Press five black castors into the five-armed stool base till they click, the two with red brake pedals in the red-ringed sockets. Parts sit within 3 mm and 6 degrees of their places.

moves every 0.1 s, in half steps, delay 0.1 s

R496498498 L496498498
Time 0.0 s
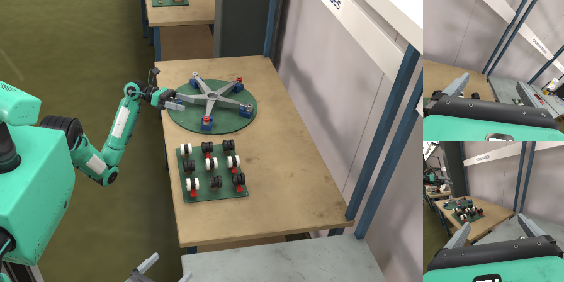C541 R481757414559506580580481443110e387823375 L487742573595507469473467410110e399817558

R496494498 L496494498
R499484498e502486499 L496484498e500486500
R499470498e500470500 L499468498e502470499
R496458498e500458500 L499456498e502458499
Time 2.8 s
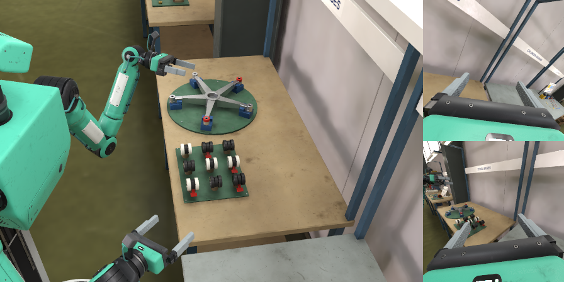C541 R482724423559506580580481443110e389790383 L488709583595508470474467409110e400784566

B497553501
B497559502
B497563502
B496567502
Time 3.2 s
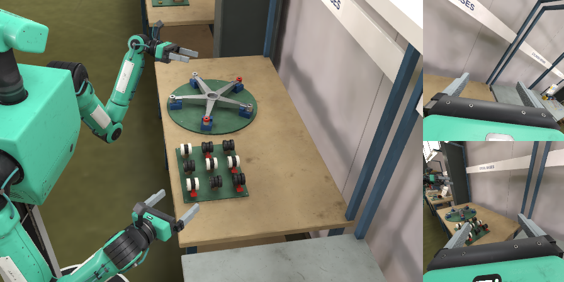C541 R485724447559506581580481443110e392790405 L490709607595508470474467409110e402784588

L498498501 B496570501
B496569502
B496570502
B496570502
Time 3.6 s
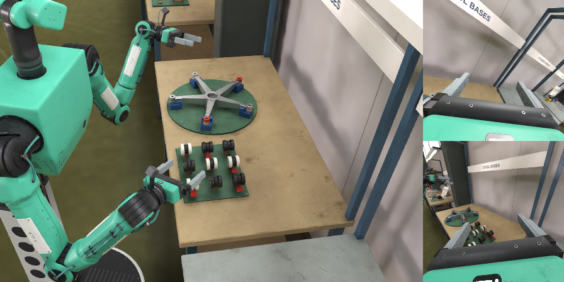C541 R489724478558507581580481443110e396790434 L493709637595508471475466409110e405784617

B497566502
B497562502
B497557502
B497552501
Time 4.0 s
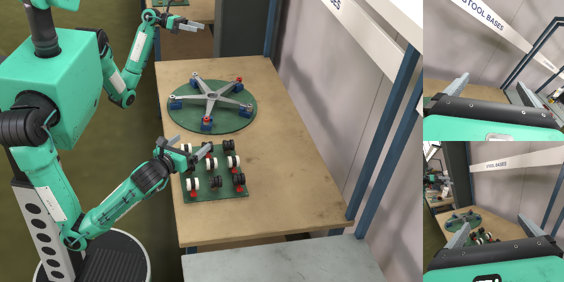C541 R493724506558507581581481444110e400790463 L496709666595508471475466409110e408784646

B497546501
B498538501
B499529501
B499520501
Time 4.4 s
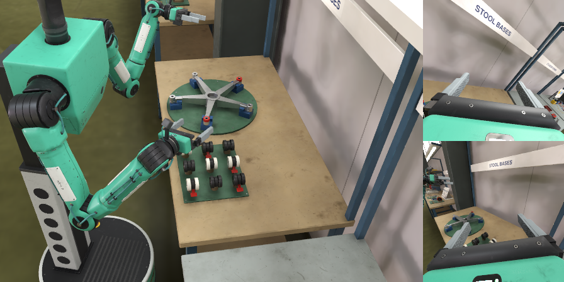C541 R495724525558507581581481444110e402790483 L498709685596507471475466409110e410784666

B499511500
hold
hold
hold
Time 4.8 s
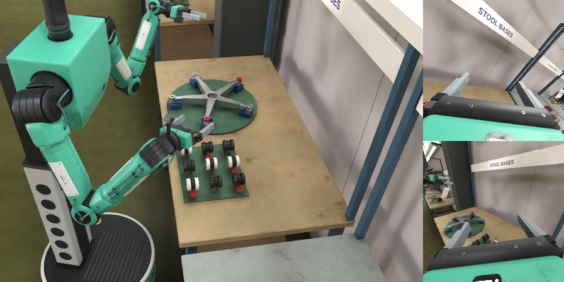C541 R496724529558507581581481444110e403790488 L498709688596507471475467409110e411784672

hold
hold
hold
hold
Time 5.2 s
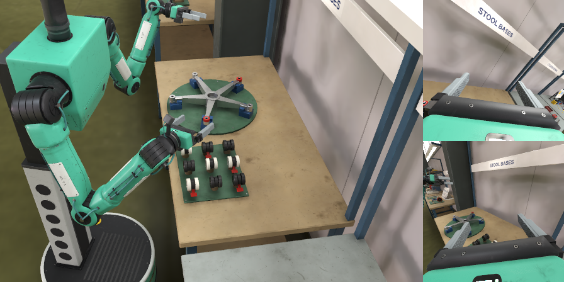C541 R496724529558507581581481444110e403790488 L498709689596508471475466409110e411784672

hold
L503512482504504502462
L511532468508508505500
L519556449513514506500
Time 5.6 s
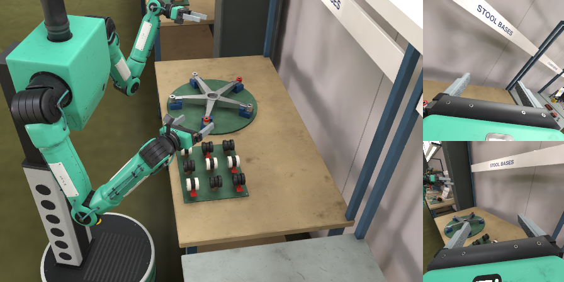C541 R496724529558507581581481444110e403790488 L499711686595509470474468409095e410784671

L524570434519520508500
L527576428522526510500
L523574430523526512500e486502497
R497498499 L521570434523526512500e492500502
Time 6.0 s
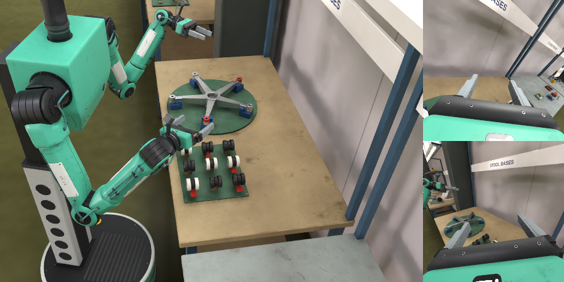C541 R496724529558507581581481444110e403790488 L505726673588520457462478410072e406786668

L520568437523526512500e495496510
L518566440523526512500e499492517
L516562446523526512500e503490521
L516560446525526511500e510486524
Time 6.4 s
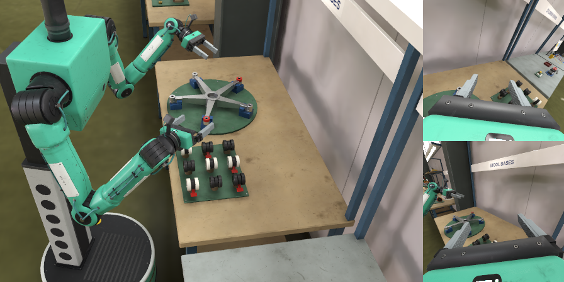C541 R496724529558507581581481444110e403790488 L509741660577535446446489416072e404786669

L516558446525526511500e514486524
L516558449523526512500e522486524
L516560449523526512500e526484524
L516558449523526512500e529482522
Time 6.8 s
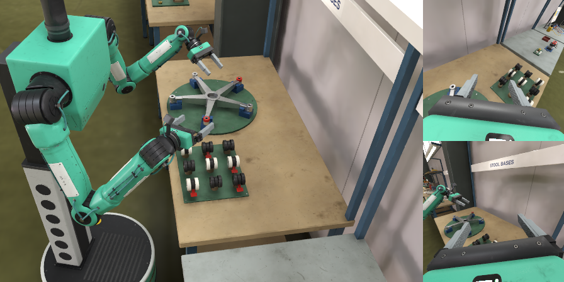C541 R496724529558507581581481444110e403790488 L514754649562551440431498427072e406783674

L514558450523526512500e536482521
L515558451523526512500e539484519
L515560451523526512500e543484514
L516558449523526512500e548484506
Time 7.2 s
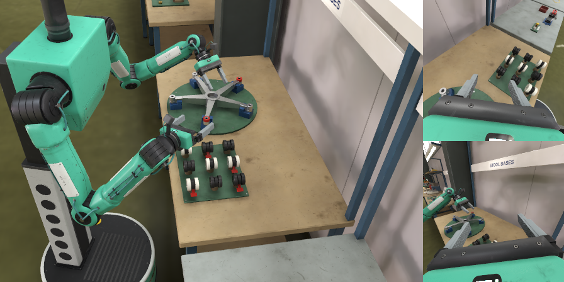C541 R496724529558507581581481444110e403790488 L518768639545566440418503442072e413780678

L516560449523524512500e552486501
L517562448525524511500e555488495
L517564448523526512500e557490487
L520566444523526512500e561490477
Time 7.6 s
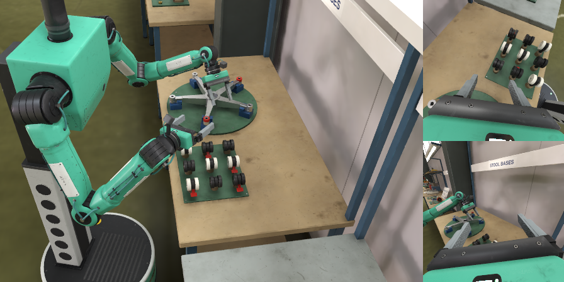C541 R496724529558507581581481444110e403790489 L522782628528580446409504459072e423777679

L521570441522526510500e561492470
L522568443521522508500e557496463
L517564448520520509500e554498461
L515550458514514508500
